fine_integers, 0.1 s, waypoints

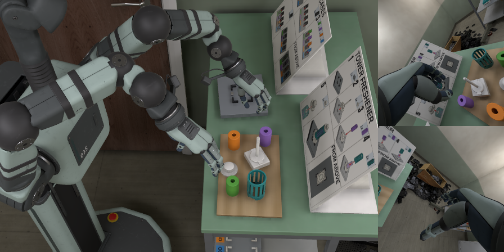R 474 -59 1288, 0 0 -100, 99 -15 0, 81, tips 13 -10 103, 18 89 104, 3 90 105, -11 90 102. L 496 291 1073, 14 -4 -99, -96 26 -14, 29, tips 13 -21 104, 18 -61 105, 3 -64 105, -10 -64 102. Base. Camera 733 -627 2165, -28 57 -78, 93 36 -7
47431,-5889,128803,23805,20456,30,8060,1252,-1036,10329,1775,8898,10427,330,8962,10528,-1055,8990,10218,49632,29148,107309,-18529,24205,-1727,2898,1280,-2059,10368,1763,-6073,10511,345,-6362,10490,-1043,-6445,10220,0,0,0

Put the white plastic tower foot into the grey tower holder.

47305,-5839,128803,23796,20462,24,8060,1251,-1032,10330,1776,8896,10428,329,8961,10529,-1056,8988,10219,53128,25680,103309,-17591,24597,-2216,3611,1246,-1433,10445,1758,-6359,10552,347,-6356,10503,-1043,-6364,10220,-6,7,-2
